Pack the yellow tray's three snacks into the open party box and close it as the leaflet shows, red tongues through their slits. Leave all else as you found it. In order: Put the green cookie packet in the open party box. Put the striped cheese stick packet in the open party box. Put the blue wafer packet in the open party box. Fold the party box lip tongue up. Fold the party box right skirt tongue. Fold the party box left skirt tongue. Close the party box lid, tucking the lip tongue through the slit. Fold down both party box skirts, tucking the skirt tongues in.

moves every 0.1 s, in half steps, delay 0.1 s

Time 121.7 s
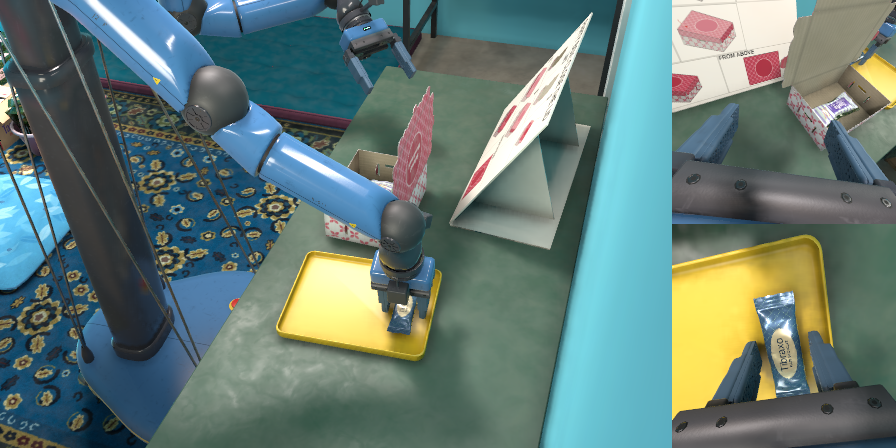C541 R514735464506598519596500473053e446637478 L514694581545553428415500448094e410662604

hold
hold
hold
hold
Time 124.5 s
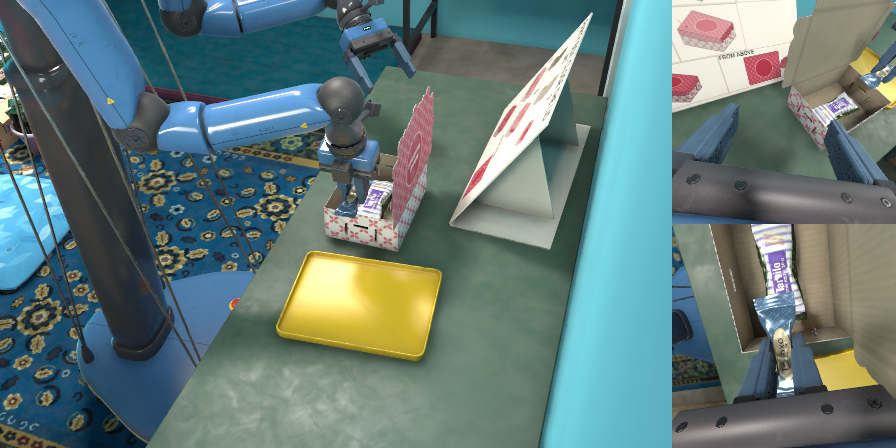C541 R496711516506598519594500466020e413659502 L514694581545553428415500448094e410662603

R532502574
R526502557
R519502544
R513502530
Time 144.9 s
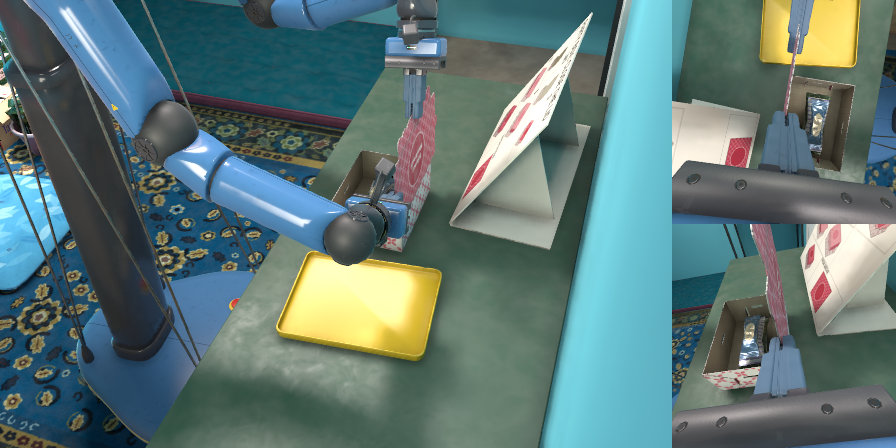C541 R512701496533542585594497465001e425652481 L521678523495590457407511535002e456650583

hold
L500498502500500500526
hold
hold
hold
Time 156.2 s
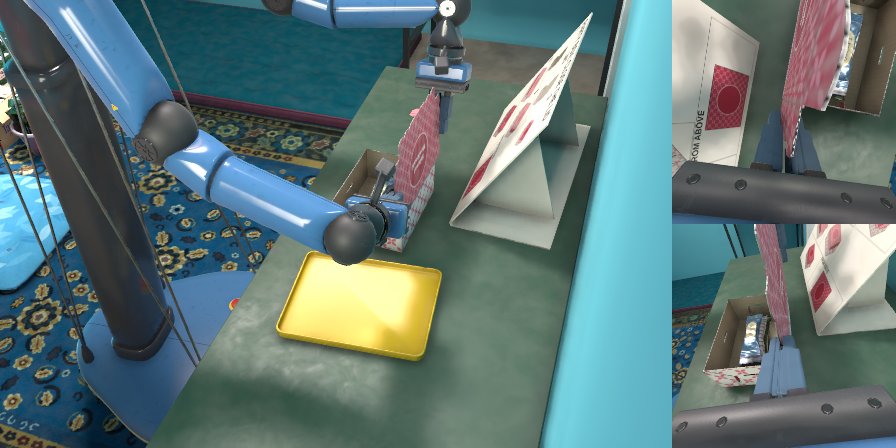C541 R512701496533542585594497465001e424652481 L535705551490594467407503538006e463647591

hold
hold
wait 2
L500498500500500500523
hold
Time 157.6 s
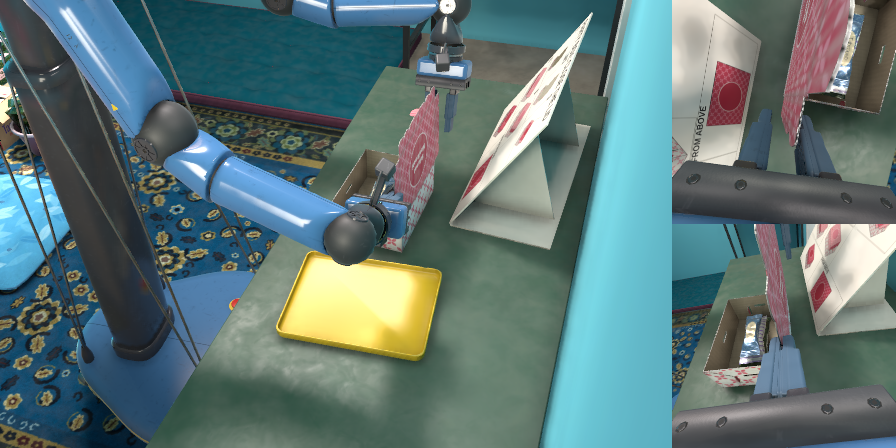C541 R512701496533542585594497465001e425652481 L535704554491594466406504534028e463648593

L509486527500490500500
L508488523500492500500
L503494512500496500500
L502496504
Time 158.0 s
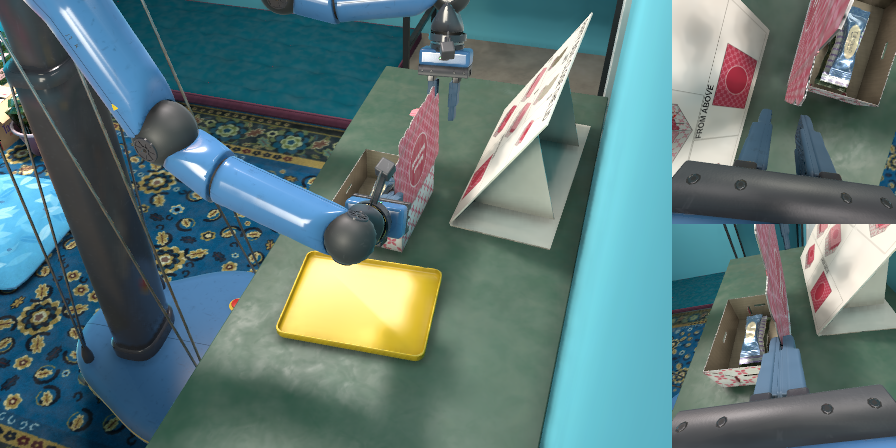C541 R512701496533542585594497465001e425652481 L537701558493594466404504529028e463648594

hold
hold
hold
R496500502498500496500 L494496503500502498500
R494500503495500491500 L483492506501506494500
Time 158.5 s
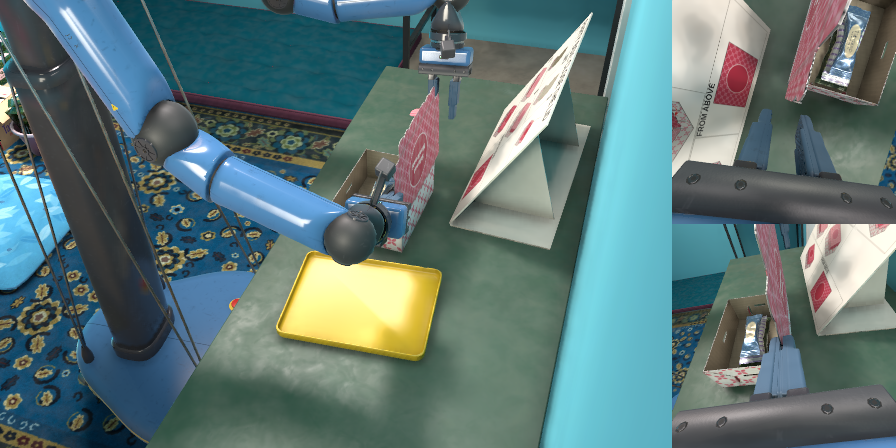C541 R511701496533542584594496465001e424652481 L537701558494594466405504529028e462648595

R489500505492500483500 L469488511501512492500
R485502506490500477500 L456484513499518490500
R479504508487500470500 L444480516500524486500
R479506508486500466500 L436480519500528482472
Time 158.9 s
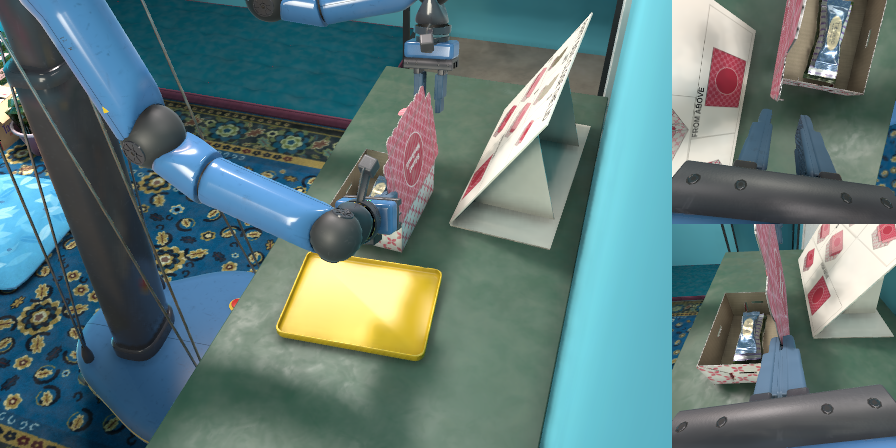C541 R509701497541542581591477466001e416656485 L528698561498594466410512542028e452654597

R479508508486500466500 L430484518500530482500
R479508510486500466500 L426488518500532482500
R481510510486500464500 L424492514500532482500
R481512508486500464500 L426494510500530482500
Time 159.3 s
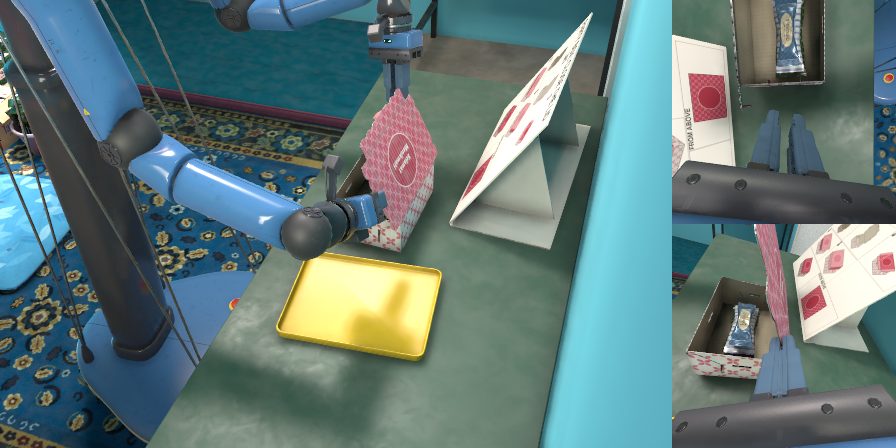C541 R504703499551538577581450470001e406660490 L512695565504594466425525561000e434660601

R481514506486500466500 L425498504500530482500
R483514506486500466500 L426502498500530482500
R485516506486500466500 L428508492500530484500
R485518506486500466500 L429510484500530484500
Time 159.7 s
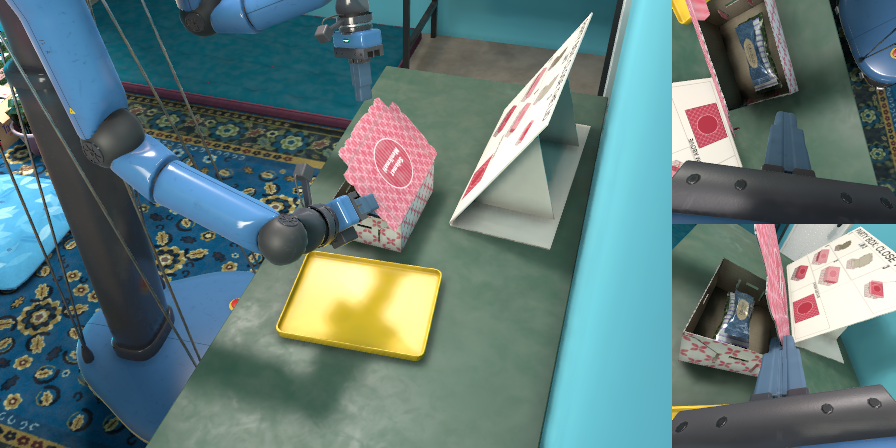C541 R500706501561532573565428477001e398661494 L496695565509593465445534576000e416662604

R485518506486500464500 L432514475498530482500
R487520505486500466500 L437518465498530482500
R489520505485500468500 L445522454500530482500
R492520503485500468500 L450524446500532482500
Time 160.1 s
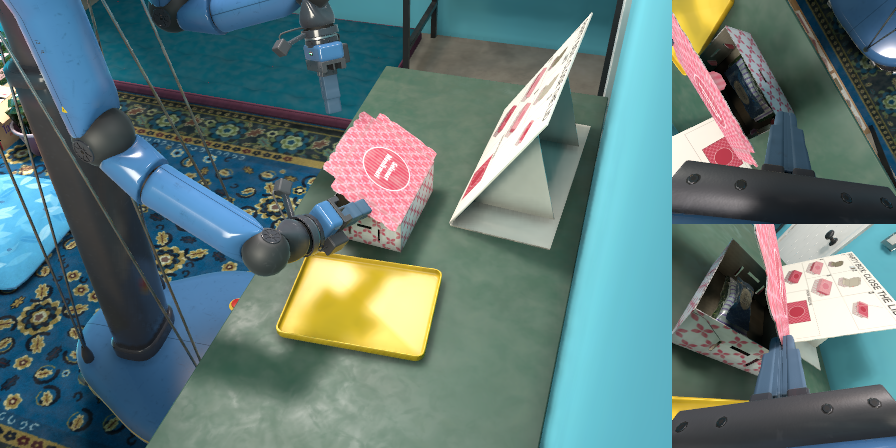C541 R498711502568522570543411486001e395662496 L482699558514591462469541586000e401661610

R494520503487500470500 L456526439498532480500
R494518501489500473500 L465528434498532480500
R496518502489500475500 L474528429498532482500
R498518502488500477500 L478528425498532482500
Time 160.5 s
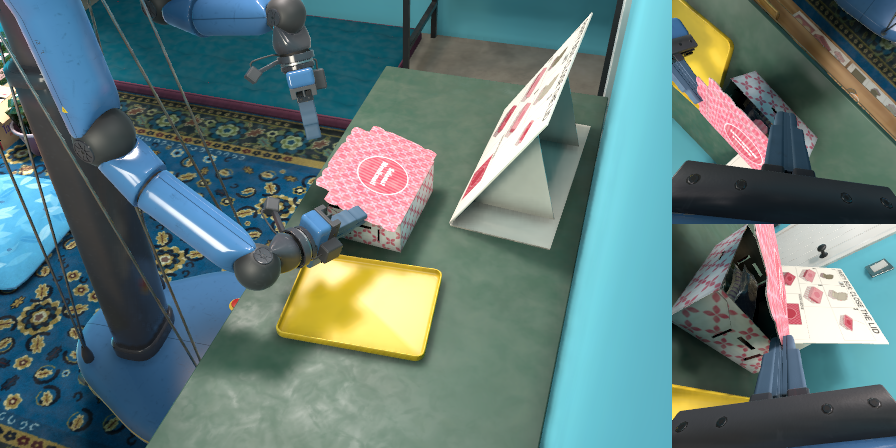C541 R496715503573512568522403494001e396662495 L473705544517589458498543590000e399660616

R498516502488498479500 L484528422498532480500
R498514502490498481500 L488526422500532480500
R500512500492500483500 L494524429500528482500
R500510500493500487500 L495520439500524486500
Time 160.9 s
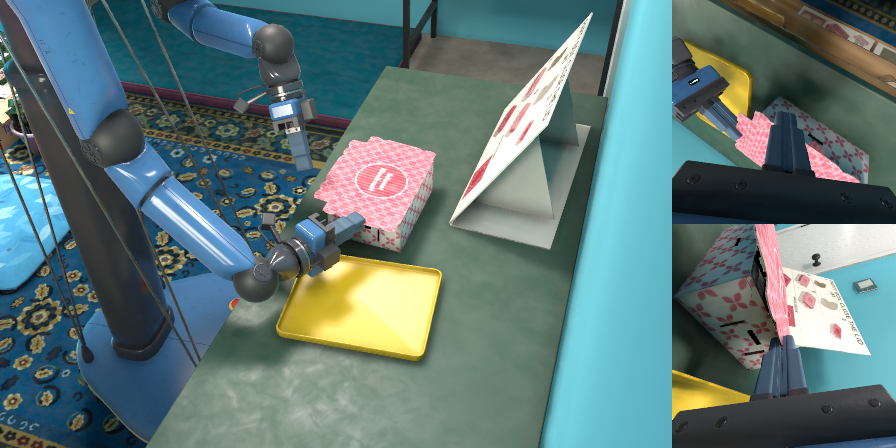C541 R496718503574505567506400501001e401661493 L470711527520586453525542587000e406661615

R500508502495500491500 L497514455499516490500
R500506502496500496500 L499508472499510494500
L499504488498506498500
R498502500500500500500
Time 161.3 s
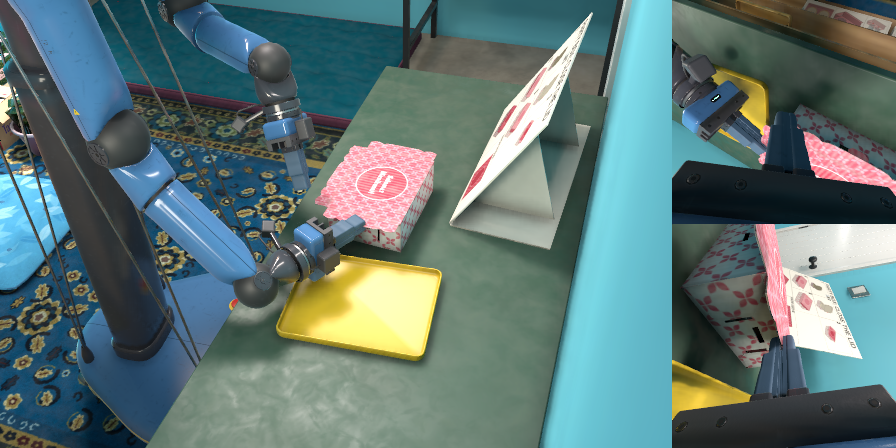C541 R496719503574503567501400504001e403660491 L470713520520585451535540584000e409662612

hold
hold
hold
hold
L508506497
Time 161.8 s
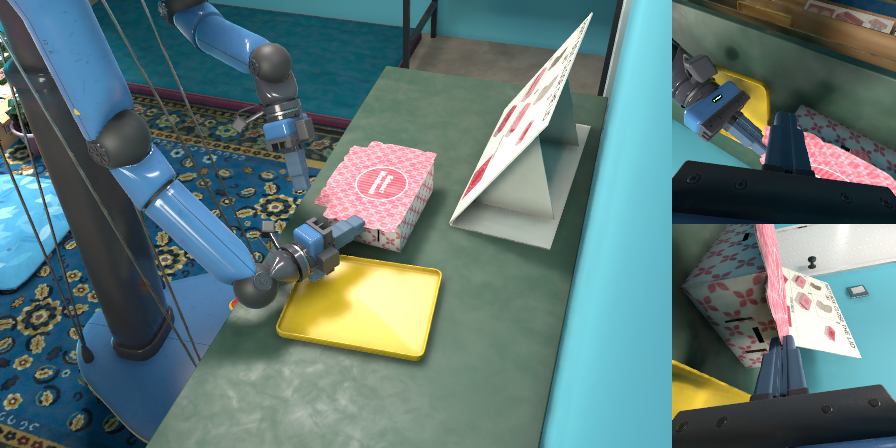C541 R496719503574503567501400503001e403660491 L470713521520585451535541584000e409662612

R500502502 L517516492
L521526490
L519532492
L513530495
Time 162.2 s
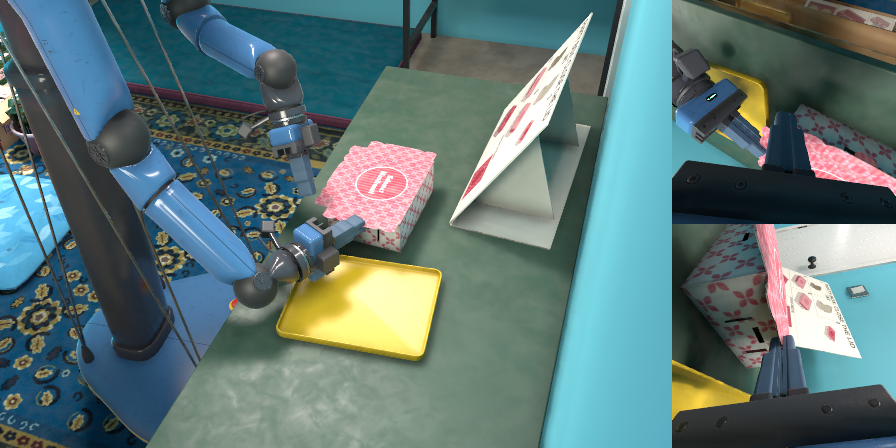C541 R496719503574503567501400503001e403660491 L473717519520585451535541584000e411662609

L508526497
L508522497
L508520497502500500500
L510516497502500500500
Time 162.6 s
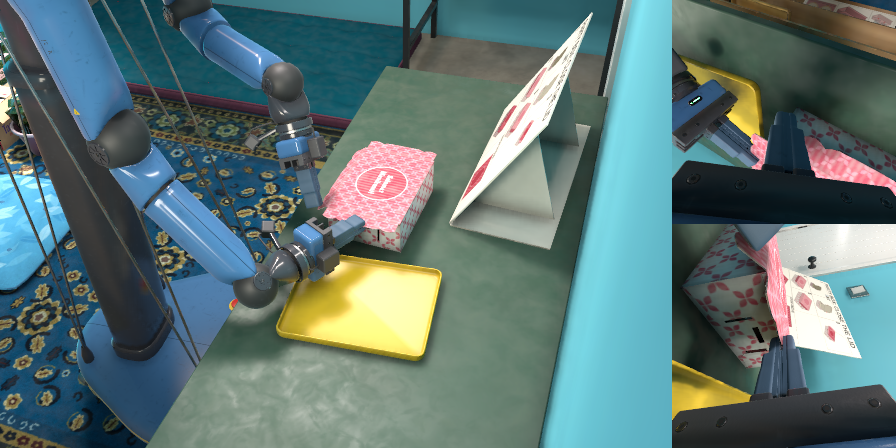C541 R496719503574503567501400503001e403660491 L475722518520584450536541584000e412662607

L513512495
L513508495
L513502495
L513500495
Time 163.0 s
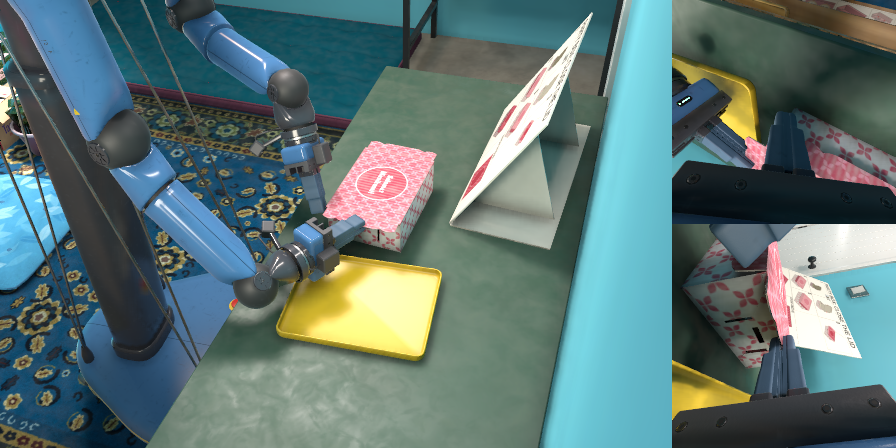C541 R496719503574503567501400503001e403660491 L477725517520585451535540584000e414662605

L515498494
L515498494
L513496493
hold
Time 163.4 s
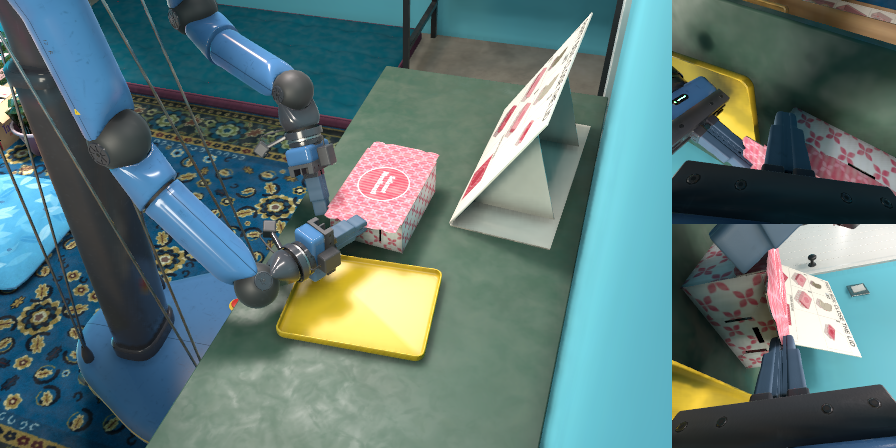C541 R497718502575503566501400504001e403660491 L479725517519585451535540584000e415662604

hold
hold
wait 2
L504496498
L498494502
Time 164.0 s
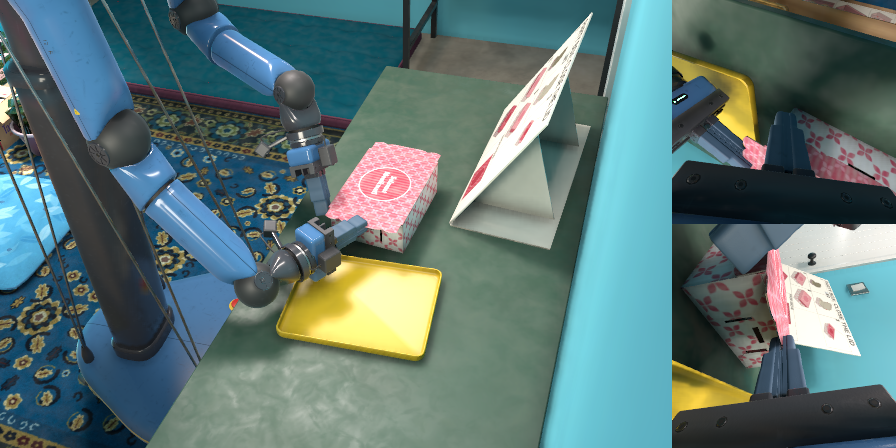C541 R497718502576503565501400504001e403660491 L479725517519585452535540584000e415662604

L493488509
R494502503500496502529 L490482517
L489476527
L492470535
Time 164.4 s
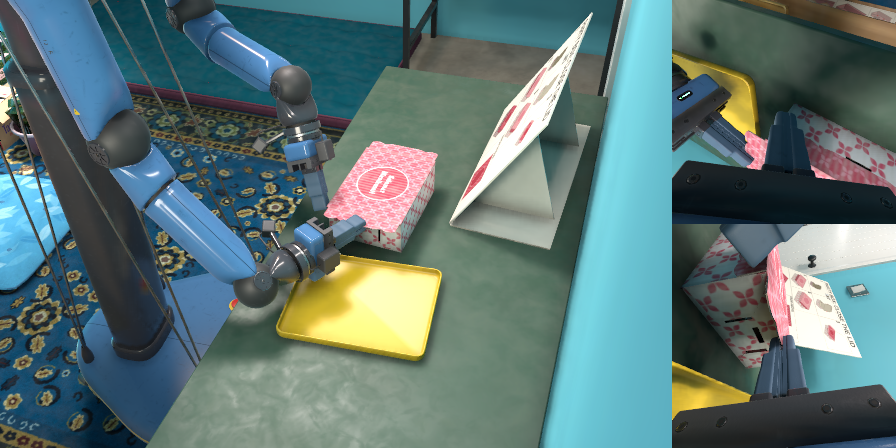C541 R496719503575503567501400503001e403661491 L478722519520585451536540584000e412662608

R498502500 L500464540
R496500498 L507462543500500502500
R491498491 L519464546500502504500
R486498484 L533468550499504508500
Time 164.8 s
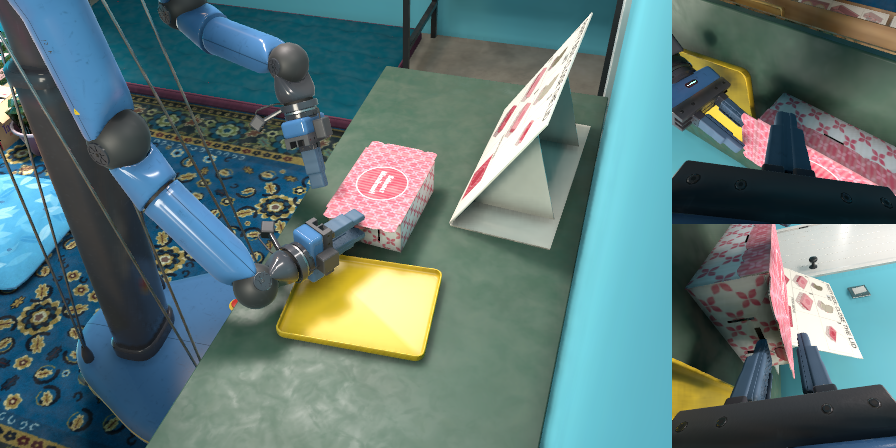C541 R495719502574503567501400504030e402661491 L478714529519585451535541584000e407662611

R480496480496498502500 L547474553499506512500
R480494478493496505470 L556480554498506514500
R488490483489494509500 L559488551498506514500
R495488487483490512500 L558496544498508514500
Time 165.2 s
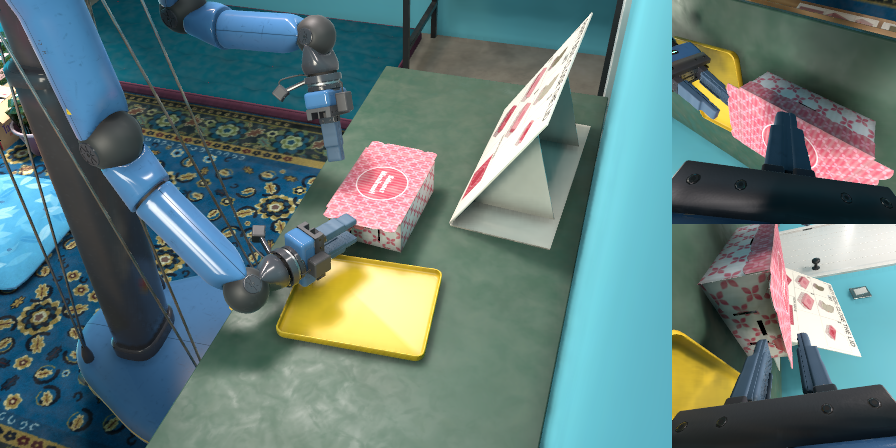C541 R491718498573508568504400507030e398661493 L489709540509585449535545582000e413662605

R505484492476488516500 L556502540501508512500
R510480497474486519500 L552504538501506512500
R514480500472484521500 L550506536499504512500
R514482500472484521500 L548506535499504512500
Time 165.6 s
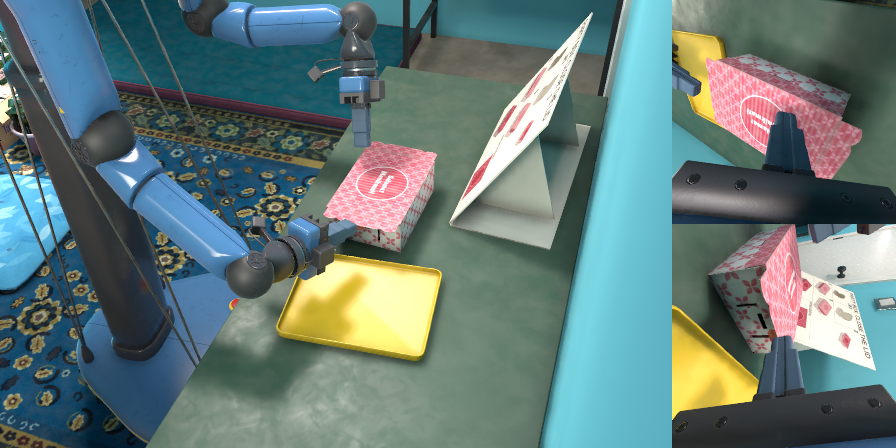C541 R492714497563530572516405526000e396662495 L501709549498585448535550580000e427661601

R512486501472486519500 L545506531499506510500
R508492505472486519500 L542508525501506510500
R505500509472484521500 L534510518501504510500
R503506510472484521500 L529512513499504508500
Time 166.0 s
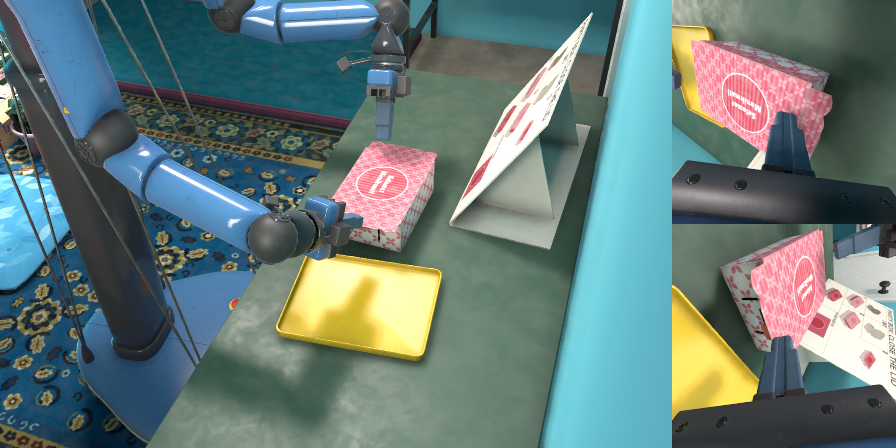C541 R495712497549554569526416548000e398661494 L511711555489584447533553578000e440659600

R503510512472486519500 L527514509499504508500
R500512514474486519500 L527514509499504508500
R501512512476486518500 L523512507499504508500
R501508510478488516500 L519510506499504506500
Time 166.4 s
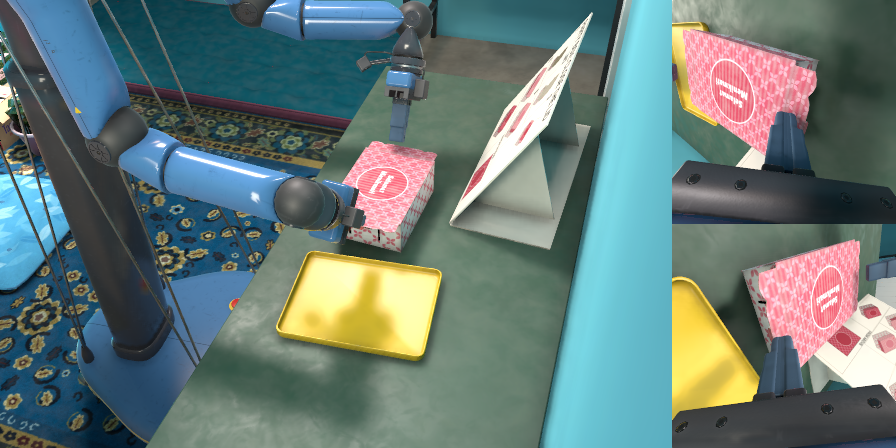C541 R495714500531574560531433567000e404661494 L516714557481583447532556576000e450655599

R499506508485492512500 L513506505502502504500
R500502504491496507500 L508504503
L504500500500500502500
R498500500498498500500
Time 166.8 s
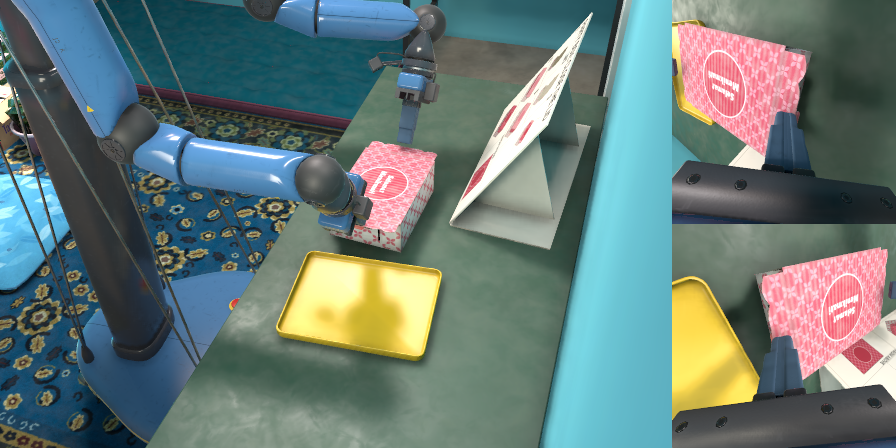C541 R495716501522582553532442575000e406660494 L519716558478582447532557576000e454653599

hold
hold
hold
hold
R500506502 L500508498
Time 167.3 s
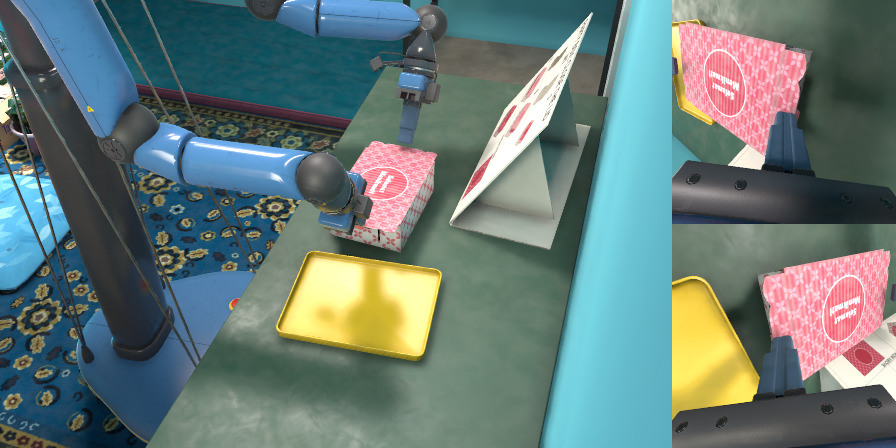C541 R495716501522582553531443576000e406660494 L519716558478582447532557576000e454653599

R500516502502502500500 L498516498500502498500
R500524502 L498522496
R502526502500502500500 L500528496
R502526504 L500526496
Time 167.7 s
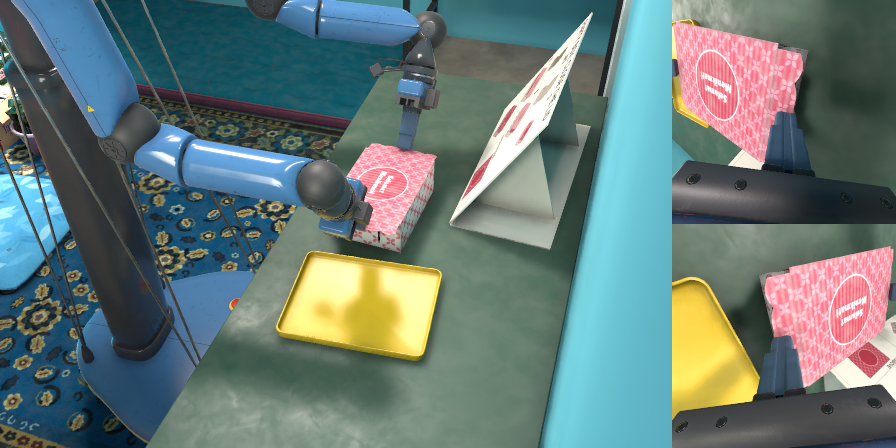C541 R495720502523582553532442575000e407660494 L519720557478582447533557575000e456652599

R502524504 L498522496
R503518508 L497518494
R503514510 L495516489
R505508511 L495510489
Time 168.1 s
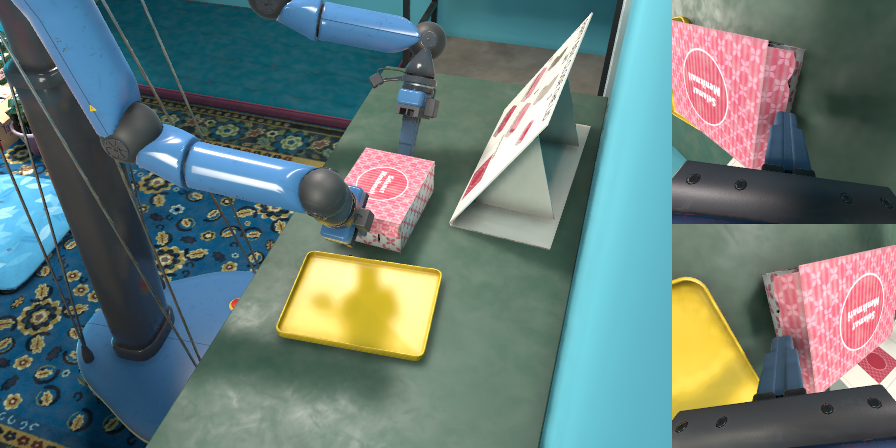C541 R496724503523582553532442575000e407660494 L519724556478582447533557575000e456652598

R505506511 L495506489
R505502511 L495504489
R505500511 L495502489
R503500510 L495502489
